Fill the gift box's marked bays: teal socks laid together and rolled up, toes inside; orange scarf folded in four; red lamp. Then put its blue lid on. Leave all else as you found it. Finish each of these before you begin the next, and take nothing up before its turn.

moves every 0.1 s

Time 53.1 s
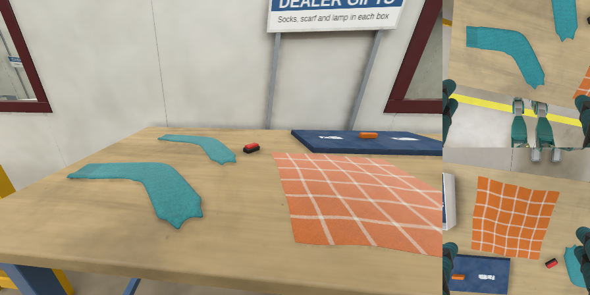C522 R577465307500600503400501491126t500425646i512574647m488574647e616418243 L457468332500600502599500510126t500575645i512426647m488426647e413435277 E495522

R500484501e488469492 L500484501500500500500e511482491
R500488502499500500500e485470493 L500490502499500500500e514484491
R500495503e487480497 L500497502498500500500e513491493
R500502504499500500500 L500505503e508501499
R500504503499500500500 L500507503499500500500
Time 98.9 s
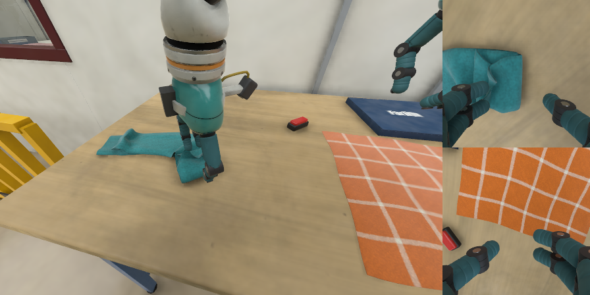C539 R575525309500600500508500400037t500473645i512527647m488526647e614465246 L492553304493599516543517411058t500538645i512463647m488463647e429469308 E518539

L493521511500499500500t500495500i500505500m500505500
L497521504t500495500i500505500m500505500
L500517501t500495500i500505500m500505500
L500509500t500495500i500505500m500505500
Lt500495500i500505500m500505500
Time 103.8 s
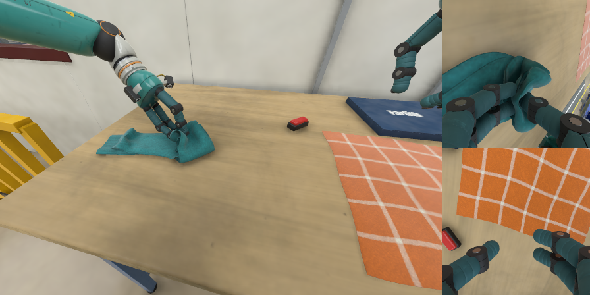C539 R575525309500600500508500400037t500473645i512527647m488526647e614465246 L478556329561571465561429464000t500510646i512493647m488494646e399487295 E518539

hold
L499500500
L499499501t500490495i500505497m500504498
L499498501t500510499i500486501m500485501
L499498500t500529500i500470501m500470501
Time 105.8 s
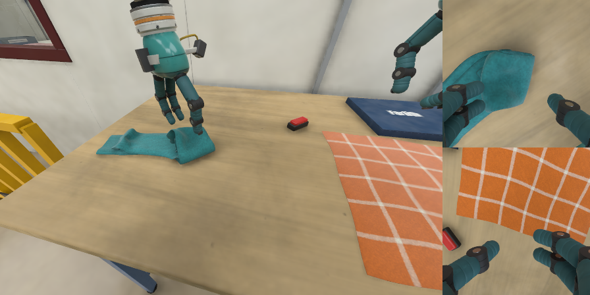C539 R575525309500600500508500400037t500473645i512527647m488526647e614465246 L484545322511599497566490426070t500544646i512457647m488457647e410466303 E518539

L511503489512507512500
L511504488512507512500
L510505488511506511500
L509506489511506510500
L507504491509505509500
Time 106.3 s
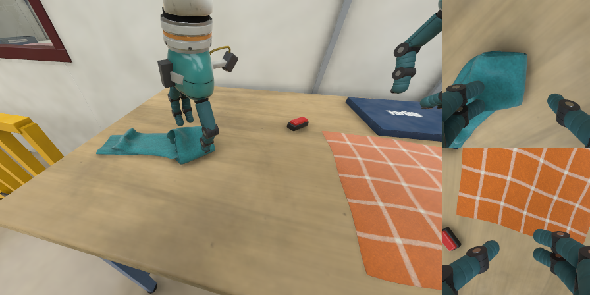C539 R575525309500600500508500400037t500473645i512527647m488526647e614465246 L489548317490598519555521419070t500544646i512457647m488457647e425465307 E518539

L504502494505503506500
L501501498502501502500
hold
hold
L498508502t500496500i500504500m500504500
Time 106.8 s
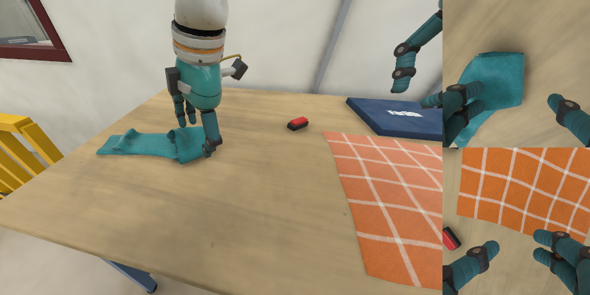C539 R575525309500600500508500400037t500473645i512527647m488526647e614465246 L490548316486596524552528419070t500544646i512457647m488457647e429465308 E518539

L497516505500500501500t500495500i500505500m500505500
L496520506t500495500i500505500m500505500
L495520507501501501500t500495500i500505500m500505500e501508500
L496517506t500495500i500505500m500505500e501506500
L497512504t500495500i500505500m500505500
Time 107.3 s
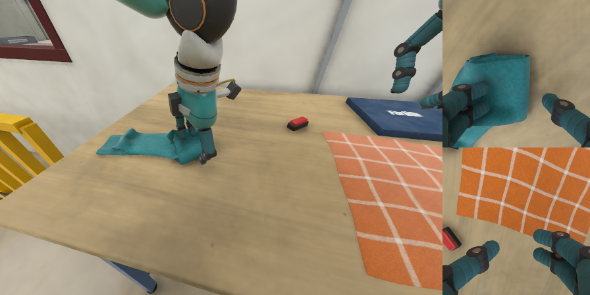C539 R575525309500600500508500400037t500473645i512527647m488526647e614465246 L488558319485596525550529419056t500537646i512464647m488464647e430470308 E518539

L498507502t500495500i500505500m500505500
Lt500495500i500505500m500505500
Lt500495500i500505500m500505500
Lt500495500i500505500m500505500
Lt500495500i500505500m500505500
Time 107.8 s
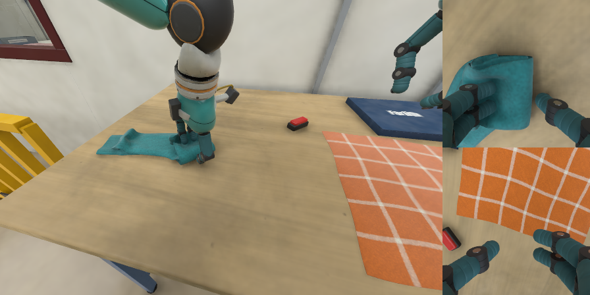C539 R575525309500600500508500400037t500473645i512527647m488526647e614465246 L487560319485596525550529419043t500530646i512470647m488470647e430471308 E518539

Lt500494500i500505500m500505500
Lt500495500i500505500m500505500
Lt500495500i500505500m500505500
Lt500495500i500505500m500505500
Lt500495500i500506500m500505500
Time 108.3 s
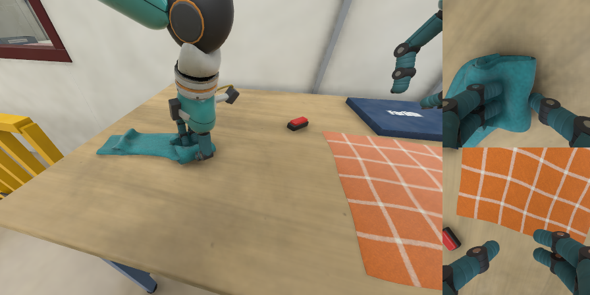C539 R575525309500600500508500400037t500473645i512527647m488526647e614465246 L487560319485596525550529419027t500521646i512478647m488477647e430471308 E518539

Lt500495500i500506500m500505500
Lt500495500i500506500m500505500
Lt500495500i500506500m500506500
Lt500494500i500506500m500506500
Lt500494500i500506500m500506500
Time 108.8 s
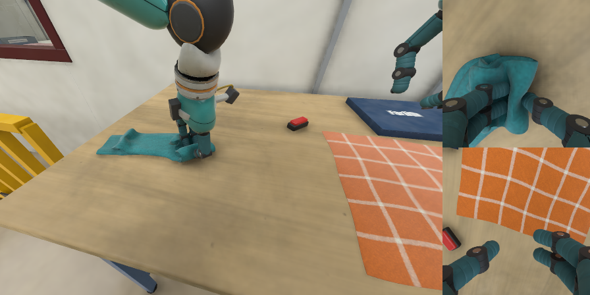C539 R575525309500600500508500400037t500473645i512527647m488526647e614465246 L487560319485596525550529419012t500514646i512486647m488485647e430471308 E518539

Lt500494500i500506500m500506500
Lt500494500i500506500m500506500
L499500500t500494499i500507499m500506499
L497494502496496497500t500493499i500508499m500507499
L494488503492492494500t500497499i500508499m500507499
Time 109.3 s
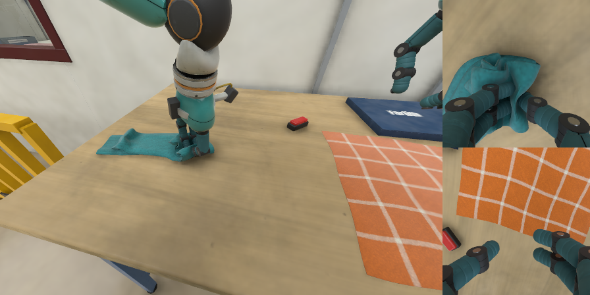C539 R575525309500600500508500400037t500473645i512527647m488526647e614465246 L487559320486596522553526419002t500510647i512491648m488490648e428470308 E518539

L493485504490491492500i500504498m500508499
L492485505489491492500i500503498m500509499
L491485505489490492500t500494497i500505498m500504498
L491487505490490491500t500489495i500509497m500507496
L490490505491489490500t500484493i500513495m500510494
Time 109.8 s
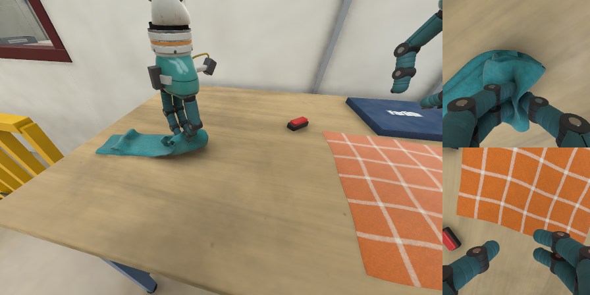C539 R575525309500600500508500400037t500473645i512527647m488526647e614465246 L482551322499600502569502428002t500511647i512493648m488493648e415467305 E518539

L491492505492489490500t500481491i500514494m500513494
L491494505493489490500i500514494
L490495505493488490500
L489495504493488489500
L489496504493489489500
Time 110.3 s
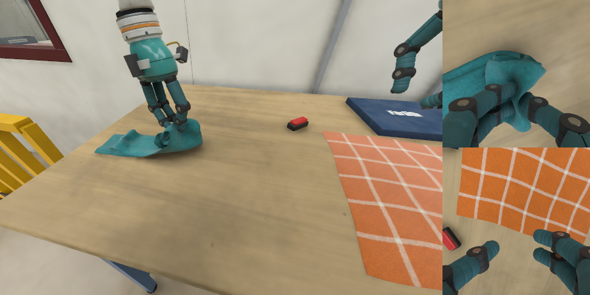C539 R575525309500600500508500400037t500473645i512527647m488526647e614465246 L478547324520597490581477446000t500511647i512494648m488493647e402467299 E518539

L489498505494489490500
L490498505494488490500
L490499504493488489500
L490501505493488489500
L488503505495488490500
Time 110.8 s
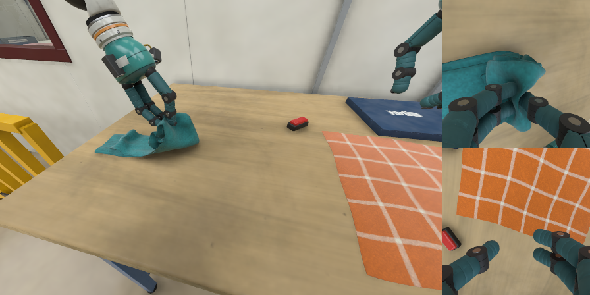C539 R575525309500600500508500400037t500473645i512527647m488526647e614465246 L472546326542589485584455469000t500511647i512494648m488494647e391470292 E518539

L487505505497488489500
L487508505498487489500
L487510505498487490500
L487511505499487489500
L488512505499487489500
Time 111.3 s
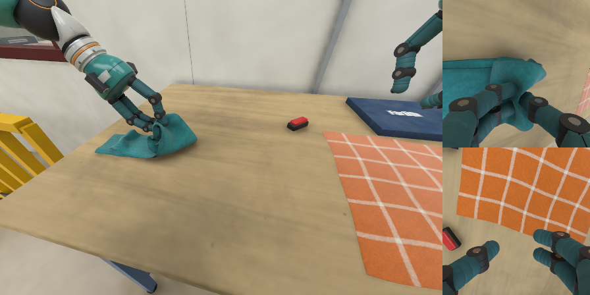C539 R575525309500600500508500400037t500473645i512527647m488526647e614465246 L466550329560580493579440489000t500511647i512494648m488494647e382473284 E518539

L489512504498488491500e489506488
L490510503499490492500
L494506502500494495500
hold
hold
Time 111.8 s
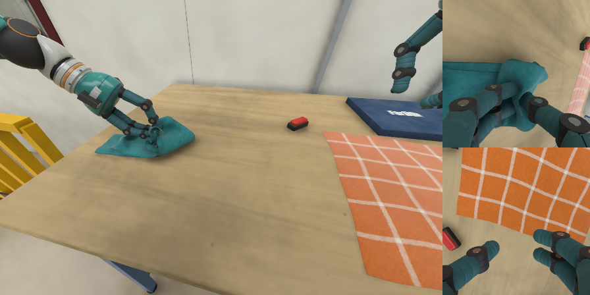C539 R575525309500600500508500400037t500473645i512527647m488526647e614465246 L462554331571571504571429503000t500511647i512494647m488494647e378476280 E518539

hold
hold
L500499500m500511495
Lt500492495i500503497m500501497
L499498500t500514499i500482500m500481500
L499498500t500531499i500469500m500468500
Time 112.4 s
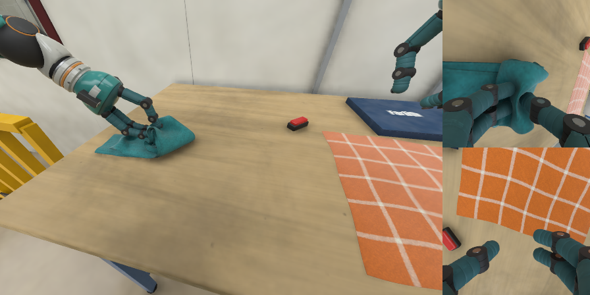C539 R575525309500600500508500400037t500473645i512527647m488526647e614465246 L461554331571571504571429503015t500517646i512486647m488485647e378476280 E518539

L498497500500500501500t500532499i500471500
L497495500501501502500t500521499i500477499m500478499
L493489499502503504500m500489499
L490484499503505506500
L494485499504508509500
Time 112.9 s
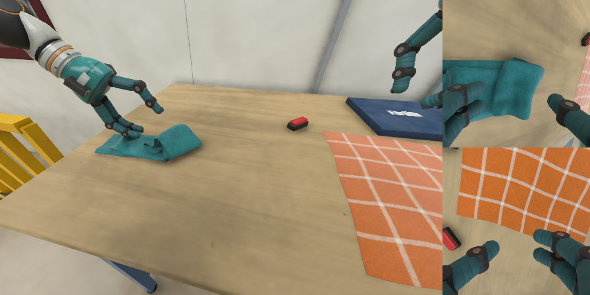C539 R575525309500600500508500400037t500473645i512527647m488526647e614465246 L458548331565576502576435496069t500544646i512458647m488458646e377471279 E518539

L501489498505510512500
L506493499506511513500
L509494499507511513500
L510496498507511514500
L511496498506511514500
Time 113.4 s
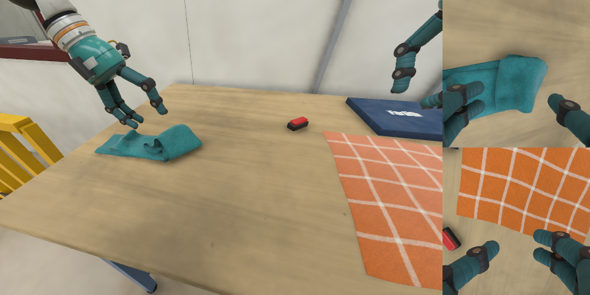C539 R575525309500600500508500400037t500473645i512527647m488526647e614465246 L461545330544590501586458473070t500544646i512457647m488457646e382466284 E518539

L511496498506510513500
L511497498506510513500
L511497498506511513500
L511498498507511513500
L511499497507511513500
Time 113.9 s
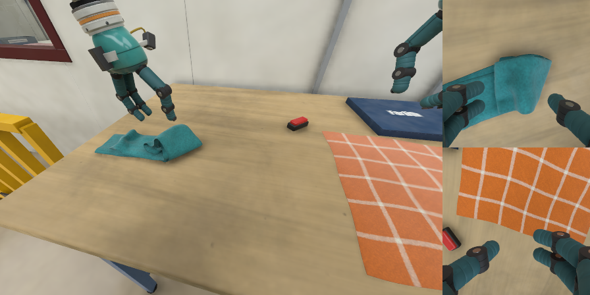C539 R575525309500600500508500400037t500473645i512527647m488526647e614465246 L467544329521598506586484451070t500544646i512457647m488457646e391465292 E518539

L511500497506511513500
L510501497506510513500e524496515
L510502496507510513500
L511502496507511513500
L511504495506511514500
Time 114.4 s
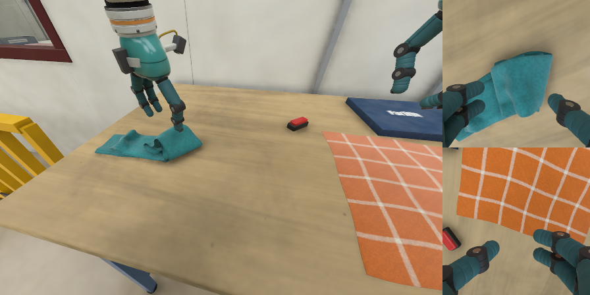C539 R575525309500600500508500400037t500473645i512527647m488526647e614465246 L472545327498599516574512434070t500544646i512457647m488457646e403464300 E518539

L511504496506510514500
L510505496506510513500
L509504496506510511500
L507504496505508510500
L504502498503505506500
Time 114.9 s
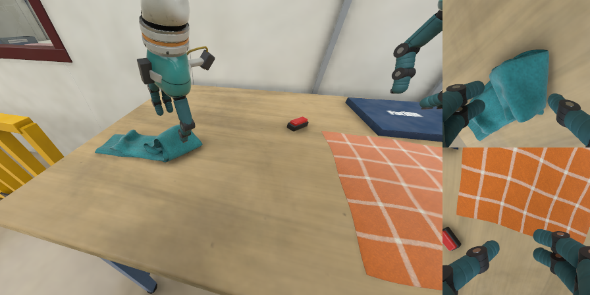C539 R575525309500600500508500400037t500473645i512527647m488526647e614465246 L477547325481594527557533425070t500544646i512457647m488457646e418465306 E518539

hold
L500500500
hold
L500502499t500496500i500504500m500504500
L501509498500499501500t500495500i500505500m500505500
L503516496t500495500i500505500m500505500
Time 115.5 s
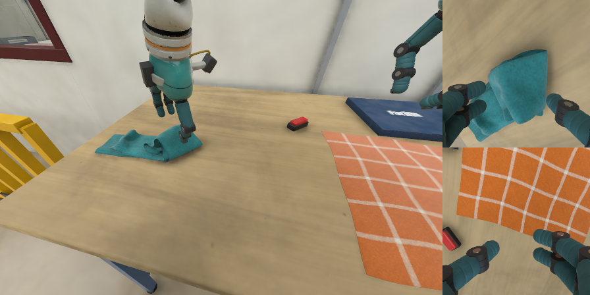C539 R575525309500600500508500400037t500473645i512527647m488526647e614465246 L477549325480594528557534425065t500541646i512460647m488460646e420466306 E518539

L503521495501498501500t500495500i500505500m500505500
L503521495501498501500t500495500i500505500m500505500
L503518496t500495500i500505500m500505500
L503514497501499500500t500495500i500505500m500505500
L501508498t500495500i500505500m500505500
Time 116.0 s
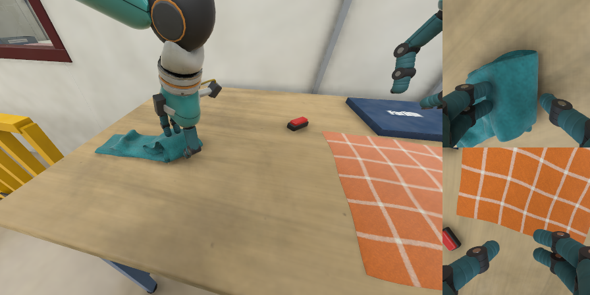C539 R575525309500600500508500400037t500473645i512527647m488526647e614465246 L479558323478593528558536427052t500535646i512466647m488466646e424473307 E518539

Lt500495500i500505500m500505500
L500500500t500495500i500505500m500505500
Lt500495500i500505500m500505500
Lt500495500i500505500m500505500
Lt500495500i500505500m500505500
